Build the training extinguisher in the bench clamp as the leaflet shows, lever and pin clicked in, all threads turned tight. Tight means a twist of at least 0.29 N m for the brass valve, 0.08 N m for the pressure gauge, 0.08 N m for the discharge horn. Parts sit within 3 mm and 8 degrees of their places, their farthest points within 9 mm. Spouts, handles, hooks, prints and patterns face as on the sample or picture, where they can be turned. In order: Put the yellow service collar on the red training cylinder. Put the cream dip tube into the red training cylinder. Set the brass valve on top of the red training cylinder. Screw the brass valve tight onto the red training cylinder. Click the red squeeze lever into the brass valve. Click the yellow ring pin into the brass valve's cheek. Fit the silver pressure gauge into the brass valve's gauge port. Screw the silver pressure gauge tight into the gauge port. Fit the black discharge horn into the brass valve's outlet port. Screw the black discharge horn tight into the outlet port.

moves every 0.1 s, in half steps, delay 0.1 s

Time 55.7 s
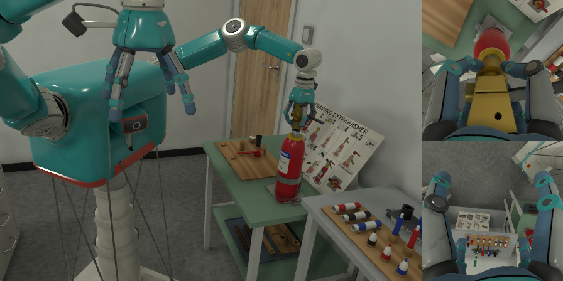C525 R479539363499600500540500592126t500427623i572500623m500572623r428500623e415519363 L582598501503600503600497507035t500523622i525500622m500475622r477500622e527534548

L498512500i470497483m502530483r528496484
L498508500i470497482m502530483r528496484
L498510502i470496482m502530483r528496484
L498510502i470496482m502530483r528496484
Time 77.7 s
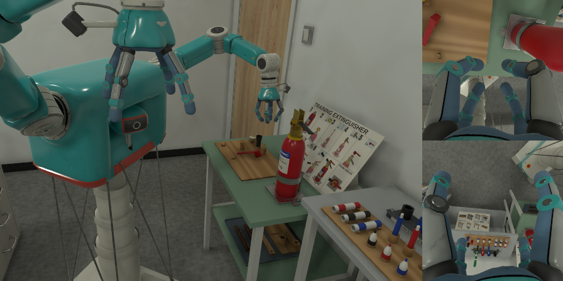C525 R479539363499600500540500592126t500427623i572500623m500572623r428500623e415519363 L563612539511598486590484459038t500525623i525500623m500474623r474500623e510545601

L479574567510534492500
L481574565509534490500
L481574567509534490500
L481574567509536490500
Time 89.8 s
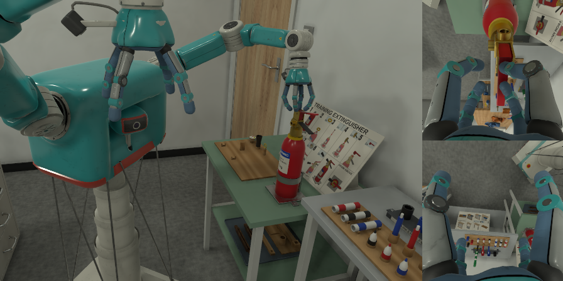C525 R479539363499600500540500592126t500427623i572500623m500572623r428500623e415519363 L578583498507596474548520585031t500520621i524500624m500476624r476500623e526536566

Lt500505503
hold
Lt500508505
Lt500509505i499500499m500500499
L494526494t500504504i495500499m500504499r504500499
L494508494t500503502i493500498m500507498r506500498
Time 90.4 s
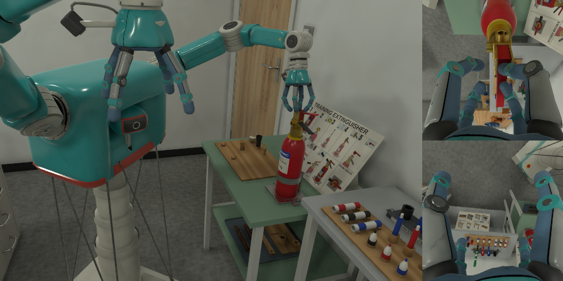C525 R478539363499600500540500592126t500427623i572500623m500572623r428500623e415519363 L578584498508596474548519585030t500519620i524500623m500477623r476500623e526536566

L494488496t500491496i478500489m500523489r522500489
L494472496t500477487i464500475m500536474r536500475
L496456502t500473482i464500470m500536470r536500471
L497448514500506500500t500485491i478500484m500521484r521500485
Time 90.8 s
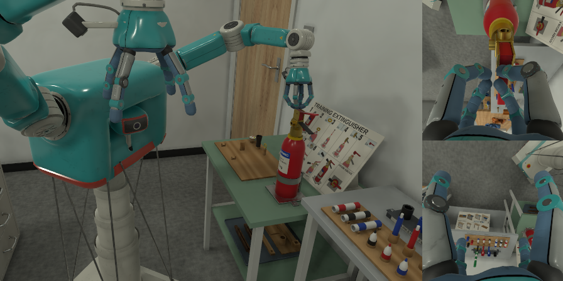C525 R479539363499600500540500592126t500427623i572500623m500572623r428500623e415519363 L578579498505597474548520585000t500507615i505500615m500494615r495500615e526534565

L498450532502514498500t500513508i515500508m500485508r485500509
L497478554504522498500
L493508570506530498500t500512506r485500507
L494538572506536498500
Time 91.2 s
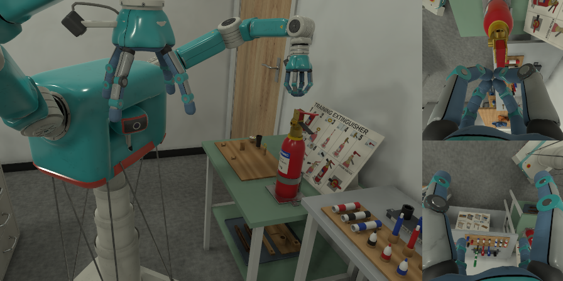C525 R479539363499600500540500592126t500427623i572500623m500572623r428500623e415519363 L577574506503597476559517579019t500517622i515500622m500484621r485500622e524534571

L495556566506536496500
L495562562506536496500r499500500
L495562562506536496500m500500501
L493562562506536498500t500499500
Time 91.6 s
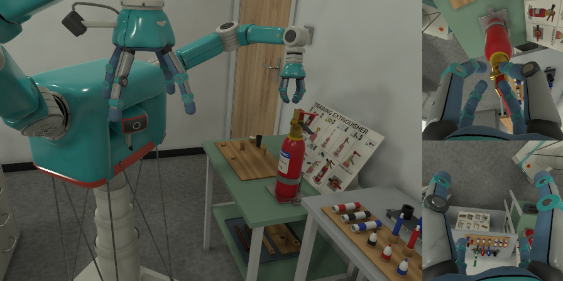C525 R479539363499600500540500592126t500427623i572500623m500572623r428500623e415519363 L577586521500598480578512561027t500520623i520500623m500480623r480500623e522540581

L493564562506536498500m500501500
L495564562506536496500
L495564562506536496500
L493562562506536498500e487516529
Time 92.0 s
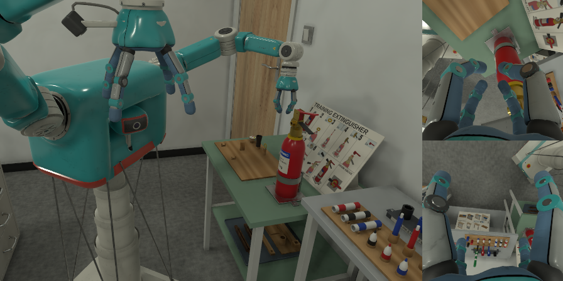C525 R479539363499600500540500592126t500427623i572500623m500572623r428500623e415519363 L576600534498599484592508538026t500519623i520500623m500480623r480500623e520545589

L493562562506536498500
L495562562506536496500
L495564562506536496500
L495564562506536496500
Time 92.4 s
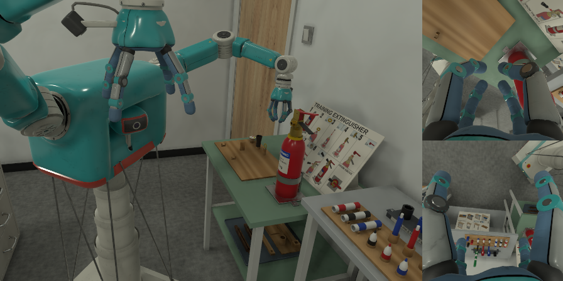C525 R479539363499600500540500592126t500427623i572500623m500572623r428500623e415519363 L575614548497599489599504512026t500519623i520500623m500480623r480500623e517549595

L493562560506536496500
L493562560506536496500
L495562560504536498500
L495562562504536498500
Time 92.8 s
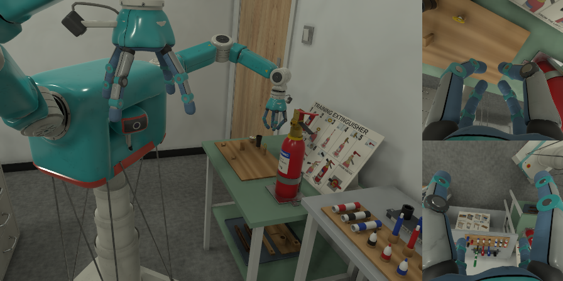C525 R479539363499600500540500592126t500427623i572500623m500572623r428500623e415519363 L574629561498600494599502485026t500519623i520500623m500480623r480500623e515554599

L495562562506534496500
L493560560506534496500
L495554554506532496500
L496540540504524498500
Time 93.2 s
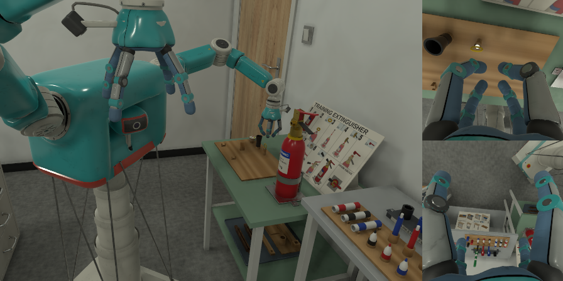C525 R479539363499600500540500592126t500427623i572500623m500572623r428500623e415519363 L573643574499600498592500461026t500519623i520500623m500480623r480500623e514559602

L497526526502514498500
L499510512502508498500
L498500504
L498496500500500500500
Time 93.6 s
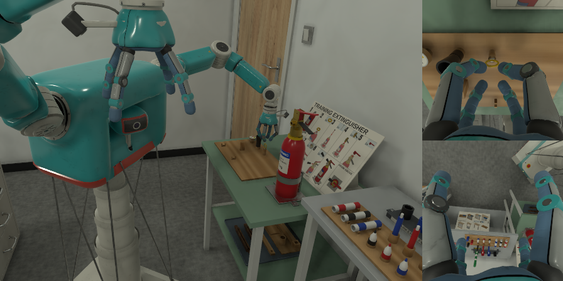C525 R479539363499600500540500592126t500427623i572500623m500572623r428500623e415519363 L573648579500600500587500451026t500519623i520500623m500480623r480500623e513560603

hold
L500500500
L500510500
L498522502500498500500
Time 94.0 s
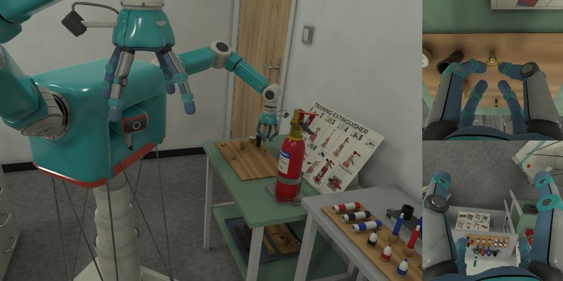C525 R479539363499600500540500592126t500427623i572500623m500572623r428500623e415519363 L573649579500600500588500452026t500519623i520500623m500480623r480500623e514560602

L498532502e511510489
L498536500
L500530500
L498520500
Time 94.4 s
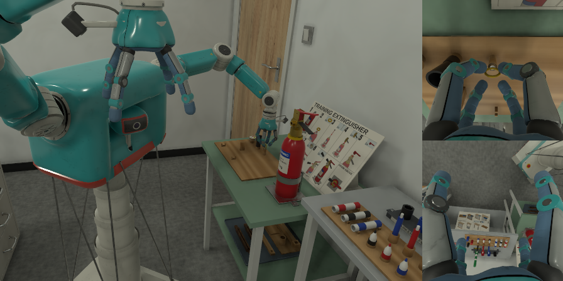C525 R479539363499600500540500592126t500427623i572500623m500572623r428500623e415519363 L573657579500600500588500452026t500519623i520500623m500480623r480500623e516563601

L498508500
hold
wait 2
Lt500495500i495500500m500505500r505500500
hold
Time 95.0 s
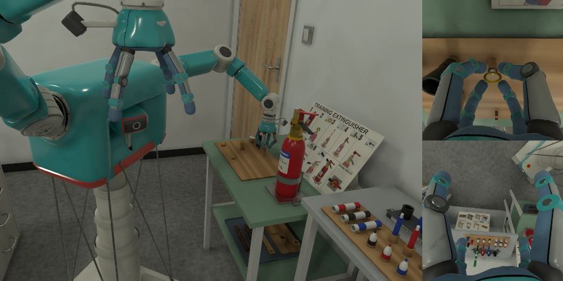C525 R479539363499600500540500592126t500427623i572500623m500572623r428500623e415519363 L573658579500600500588500452024t500518623i520500623m500481623r480500623e516564600

Lt500495500i495500500m500505500
Lt500495500i495500500m500505500r505500500
Lt500495500i495500500m500505500r505500500
Lt500495500i495500500m500505500r505500500
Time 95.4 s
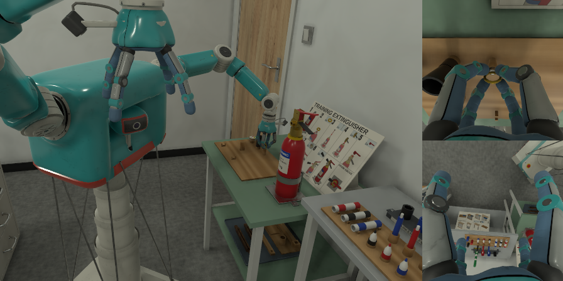C525 R479539363499600500540500592126t500427623i572500623m500572623r428500623e415519363 L573658579500600500588500452013t500513623i514500623m500486623r485500623e516564600

Lt500495500i494500500m500506500r505500500
Lt500495500i494500500m500506500r505500500
Lt500494500i499500500m500501500r500500499
Lt500497499i496500498m500503498r503500498
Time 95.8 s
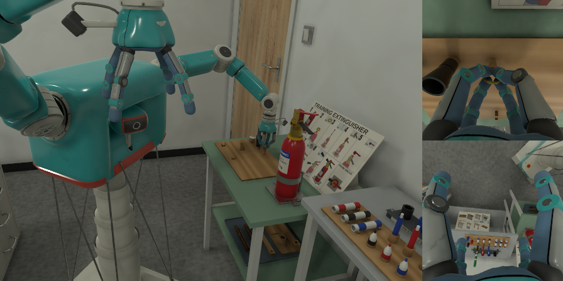C525 R479539363499600500540500592126t500427623i572500623m500572623r428500623e415519363 L573658579500600500588500452004t500508624i510500624m500491624r489500624e516564600

Lt500493495i488500493m500512493r512500493
L498496500t500488491i479500487m500521487r521500488
L498482500t500485488i475500482m500525482r525500483
L500462498t500485490m500523484r522500485
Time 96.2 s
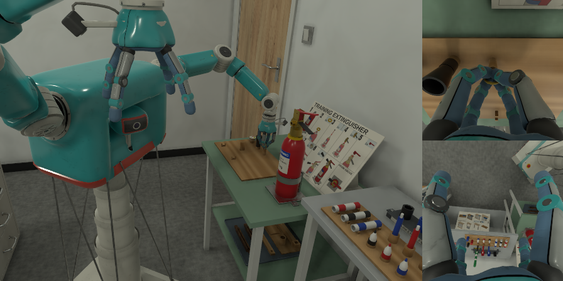C525 R479539363499600500540500592126t500427623i572500623m500572623r428500623e415519363 L573657579500600500588500452000t500505622i508500623m500493623r492500622e516563601

L498438494500500498500
L495422484502500492500i477500484
L490426460505500482500
L483438439509500472500
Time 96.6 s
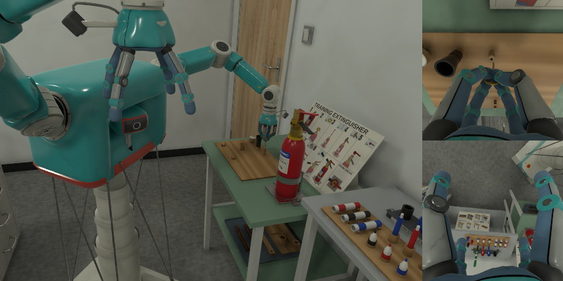C525 R479539363499600500540500592126t500427623i572500623m500572623r428500623e415519363 L572644576504600501588497453000t500505622i507500622m500493623r492500622e511556604

L480446429510500467500
L480450427510500465500
L480452425508500466500
L480454425508500466500
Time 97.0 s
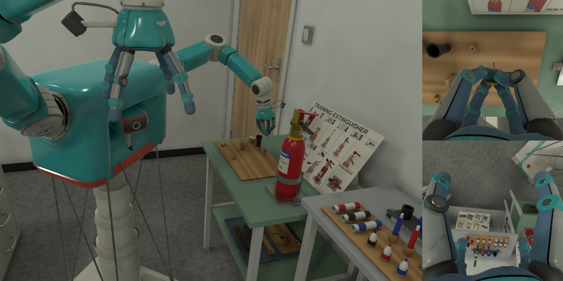C525 R479539363499600500540500592126t500427623i572500623m500572623r428500623e415519363 L569633561528595509585479451000t500505622i507500623m500493623r492500622e508552605

L480454425510500463500e523486473
L482454425510500463500e532488462
L482452425510500465500
L480454425510498465500
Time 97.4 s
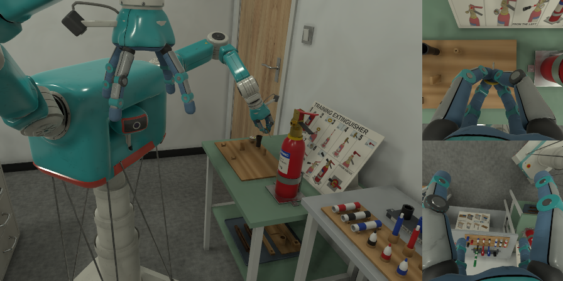C525 R479539363499600500540500592126t500427623i572500623m500572623r428500623e415519363 L565623545553584515577461449000t500505622i507500623m500493623r492500622e514550598

L480454425510498465500
L480454425510500465500
L482454427510500463500
L482454427510500463500
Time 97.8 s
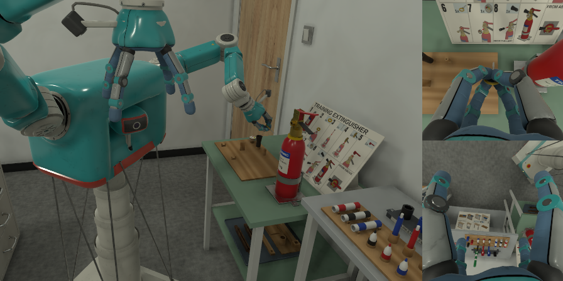C525 R479539363499600500540500592126t500427623i572500623m500572623r428500623e415519363 L561612527575563522563445445000t500505622i507500623m500493623r492500622e525550583

L480456425510500465500e538484386
L480456425510500465500e526462373
L480454427512500465500e509448361
L482454429512500465500e495446364
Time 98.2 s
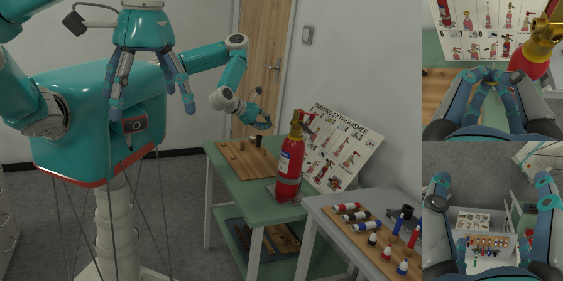C525 R479539363499600500540500592126t500427623i572500623m500572623r428500623e415519363 L558602511588540526547435440000t500505622i507500623m500493623r492500622e531543556

L489454432510500465500e482454371
L497458436510500465500e472462381
L514462451510500465500e467466400
L528468467510500469500e466472422
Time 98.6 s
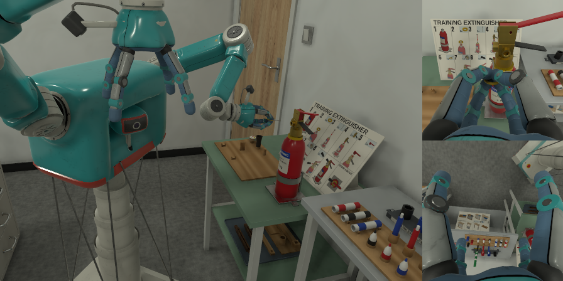C525 R479539363499600500540500592126t500427623i572500623m500572623r428500623e415519363 L557594499595516528531430435000t500505622i507500623m500493623r492500622e525534531

L533476482507500478500e471478447
L528486493503500486500e480486465
L516490499502500492500e489492483
hold
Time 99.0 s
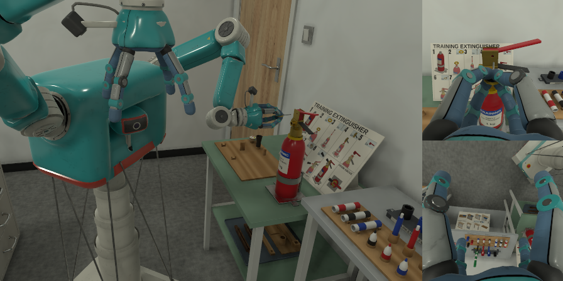C525 R479539363499600500540500592126t500427623i572500623m500572623r428500623e415519363 L563589495596500528520429432000t500505622i507500623m500493623r492500622e521531522

hold
hold
L502498502500498502500
L508498506500496504500
L514498507498494504500
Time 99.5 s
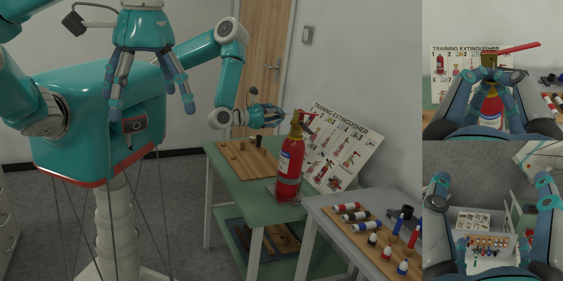C525 R479539363499600500540500592126t500427623i572500623m500572623r428500623e415519363 L564589495596501529521429432000t500505622i507500623m500493623r492500622e521531523

L516498507498494504500
L514498507
L512496505
L512496505
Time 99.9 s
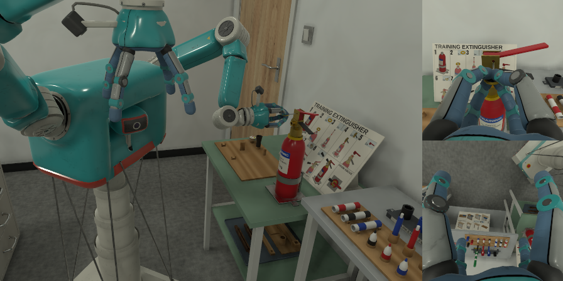C525 R479539363499600500540500592126t500427623i572500623m500572623r428500623e415519363 L568589497595503532525430434000t500505622i507500623m500493623r492500622e521531525

L510498503
L506498504
hold
hold
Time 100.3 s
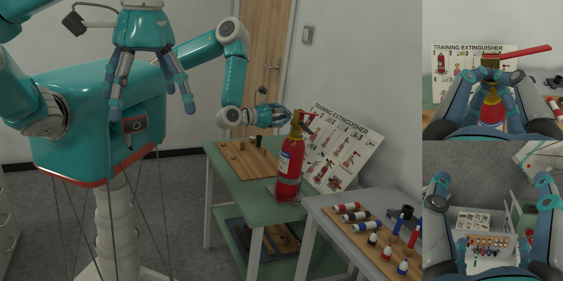C525 R479539363499600500540500592126t500427623i572500623m500572623r428500623e415519363 L570590497595503532525430434000t500505622i507500623m500493623r492500622e522531526

hold
L504496502
L512496503
L518498507
L520498507500500500500
